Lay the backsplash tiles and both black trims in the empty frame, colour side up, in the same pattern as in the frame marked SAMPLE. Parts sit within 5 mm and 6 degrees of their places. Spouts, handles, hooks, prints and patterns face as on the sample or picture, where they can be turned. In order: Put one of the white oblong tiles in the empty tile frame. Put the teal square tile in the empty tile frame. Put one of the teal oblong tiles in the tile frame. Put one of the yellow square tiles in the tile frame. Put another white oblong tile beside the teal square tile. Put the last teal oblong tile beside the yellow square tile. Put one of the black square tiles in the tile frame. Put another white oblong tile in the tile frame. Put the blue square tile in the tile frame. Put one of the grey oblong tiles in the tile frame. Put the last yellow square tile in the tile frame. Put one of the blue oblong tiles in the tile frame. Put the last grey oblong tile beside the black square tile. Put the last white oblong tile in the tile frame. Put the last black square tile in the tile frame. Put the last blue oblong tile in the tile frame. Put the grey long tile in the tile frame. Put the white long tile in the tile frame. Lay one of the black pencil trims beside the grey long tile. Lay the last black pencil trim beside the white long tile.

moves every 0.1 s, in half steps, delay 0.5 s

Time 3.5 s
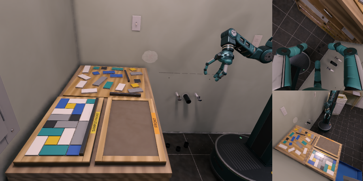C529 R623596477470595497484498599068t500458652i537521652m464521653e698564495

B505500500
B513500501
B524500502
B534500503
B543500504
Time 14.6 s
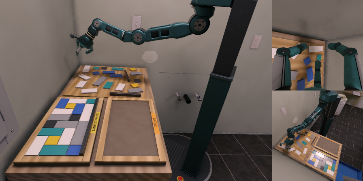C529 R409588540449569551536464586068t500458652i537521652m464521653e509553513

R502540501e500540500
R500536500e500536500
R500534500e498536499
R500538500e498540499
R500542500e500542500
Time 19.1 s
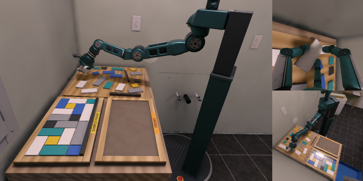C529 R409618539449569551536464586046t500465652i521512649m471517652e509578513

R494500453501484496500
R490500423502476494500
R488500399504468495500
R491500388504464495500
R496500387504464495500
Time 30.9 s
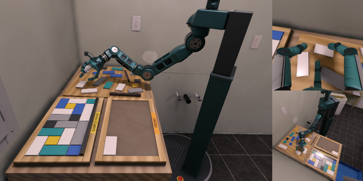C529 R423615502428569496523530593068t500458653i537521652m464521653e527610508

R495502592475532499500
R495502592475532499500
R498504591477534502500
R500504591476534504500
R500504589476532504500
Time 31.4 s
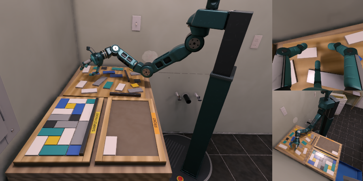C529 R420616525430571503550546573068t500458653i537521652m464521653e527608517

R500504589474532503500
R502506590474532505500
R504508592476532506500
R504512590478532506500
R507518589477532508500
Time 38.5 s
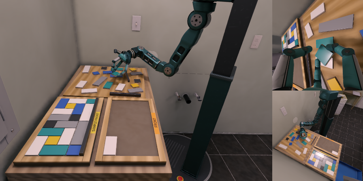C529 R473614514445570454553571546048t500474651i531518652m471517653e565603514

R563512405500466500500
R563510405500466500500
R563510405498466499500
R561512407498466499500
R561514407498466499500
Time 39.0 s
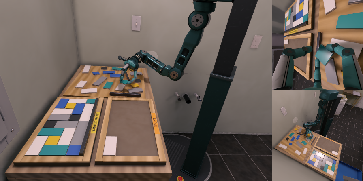C529 R489618490462570440537571559048t500474651i531518652m471517653e574606506

R560514409500468500500
R549516426500472500500
R535518447498480499500
R518514474
R507504491
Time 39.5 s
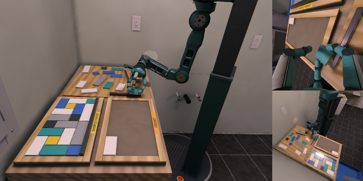C529 R506621466481570431518571568048t500474651i531518652m471517653e582607500

R500500500500500500500
hold
hold
R499504502
R499510502500498500500
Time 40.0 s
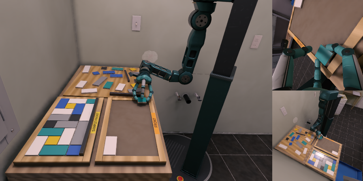C529 R517625451493570429506572570048t500474651i531518652m471517653e586608498

R501518502
R499520502
R501518502
R499512504
R499508502t500498500i494496498m506496498
R499504502t500493501i498499499m501500499
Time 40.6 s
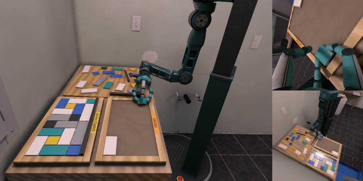C529 R517626452494570429505572570048t500474651i531518652m471517653e586608498

Rt500488502i502501500m496502500
Rt500489502i503502501m495503500
Rt500493501m495503500
Rm495503500
Ri502501500m495503500
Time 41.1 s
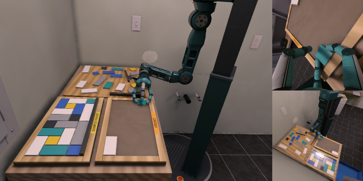C529 R517630452494570429505572570049t500473651i532518652m471517653e586608498

Ri502501500
R500500500i503501500m495503501
R501498498m495503501
Rm495503501
Ri499500500
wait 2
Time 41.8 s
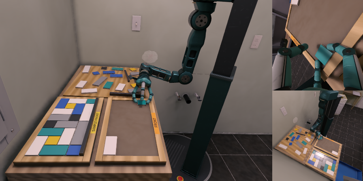C529 R516629452494570429505572570061t500460653i534520652m467519652e586608498

hold
R500494500
R500488500
R500476500m499500500
R499466504t500497500i502501500
R487466517505508497500
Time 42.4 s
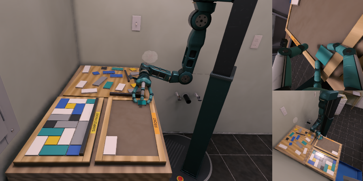C529 R517629452494570429505572570064t500460653i535520653m465520652e586608498

R473472530512516495500
R459480545519524491500
R450486553524528490500
R447492558526530488500
R447496558526530488500
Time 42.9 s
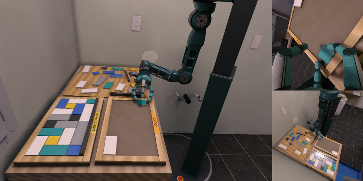C529 R516624453494570429506571570067t500459653i535520653m463522653e585608498

R447498558526532488500
R447500558528532489500
R447502558527530491500
R447504556527530491500
R447504556526532488500
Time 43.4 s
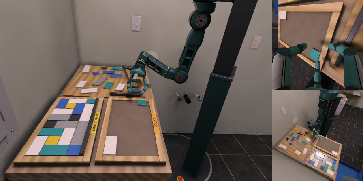C529 R505620465486583446528556578068t500457653i536521653m463521653e579607499

R447502558526532488500
R447502558526530488500
R447502556527530491500
R447502556527530491500
R447504556528530489500
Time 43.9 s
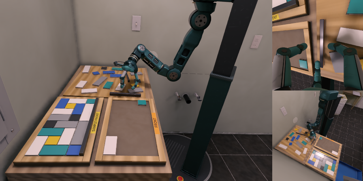C529 R491621481483594471554534577068t500457653i536521653m463521653e568605501

R445504557526532488500
R445506557525532490500
R445510557527530491500
R448516554527528491500
R456522546523524492500
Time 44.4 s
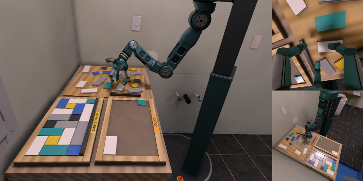C529 R477622496488599497576511565068t500457653i536521653m463521653e555601502

R468524535516518494500
R483516518509510498500
hold
hold
hold
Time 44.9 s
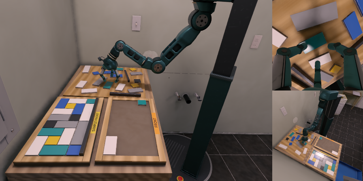C529 R463625511500598522590490542068t500457653i536521653m463521653e541593501

hold
R502512501
R502524501501500498500
R504530501
R502526499
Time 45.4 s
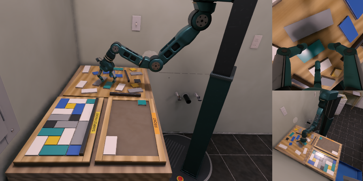C529 R460627514504596527593487535068t500457653i536521653m463521653e537590501

R501520498
R500514500t500503500i497499500m503498500
R500506500t500509500i493496500m507496500
R501504498t500513500i490494500m511494500
R501504496t500511500i490494500m511494500
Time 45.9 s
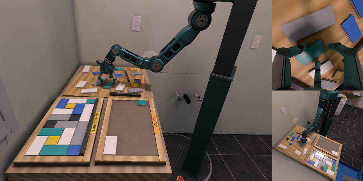C529 R461632514504596527592486535068t500457653i536521653m463521653e538591501

R501504496t500501499i498499499m503499499
Rt500503498i497498498m507496497
Rt500505497i496498497m508496496
Rt500509498i493496498m510494497
hold
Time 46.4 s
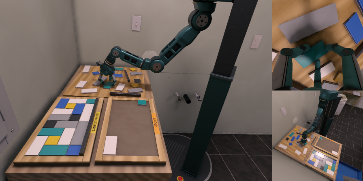C529 R460634514504596527592486536053t500466653i529517653m469518653e539591501

hold
R500496500
R500488500
R500476500
R501464496
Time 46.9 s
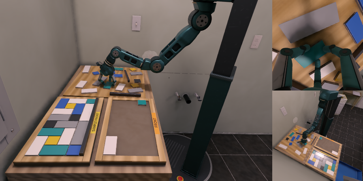C529 R460634514504596527592486535046t500466652i522513650m470517652e539591500

R506456477500492500500
R512456449500482500500
R520462418500472500500
R526472397500464500500
R531484386500460500500
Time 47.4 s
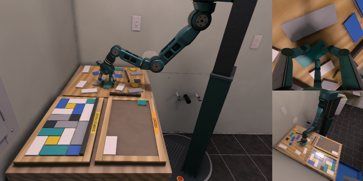C529 R461631513504596527592486536044t500467653i520511650m470518652e538591500

R530492384498460499500
R532496384499460498500
R529498386498460499500
R530498384500458500500
R530500384500458500500
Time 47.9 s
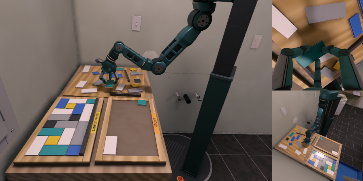C529 R465622496498596528583486555044t500467653i520511650m470518652e540592495

R530498384498460499500
R529500386498460499500
R530498384498458499500
R531500386500460500500
R530498384498460499500
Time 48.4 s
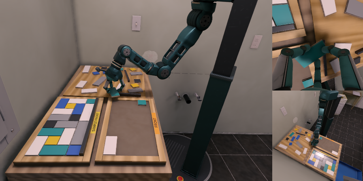C529 R473621466488596525557486581044t500467653i520511650m470518652e545595484

R529498386498460499500
R529498386498458499500
R529498386500458500500
R530498384498458499500
R530498384498460499500
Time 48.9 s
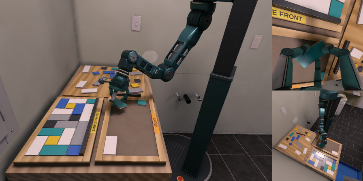C529 R481621436480596520525486596044t500467653i520511650m470518652e548593473

R529500386498460499500
R529502386498458499500
R529506388498458499500
R528510390498460499500
R522514411498468499500
